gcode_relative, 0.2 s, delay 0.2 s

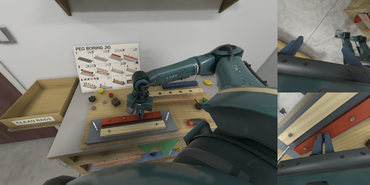R 353 -243 60, 0 0 -100, 76 65 0, 8. L 271 514 289, 0 0 -100, 0 -100 0, 110. Base. Head -36 42. Camera 97 -49 501, 60 -44 -67, -59 -81 0

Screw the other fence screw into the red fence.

T1 G91 G1 X0.0 Y0.0 Z0.0 A0.0 B0.0 C-22.2 S22.8
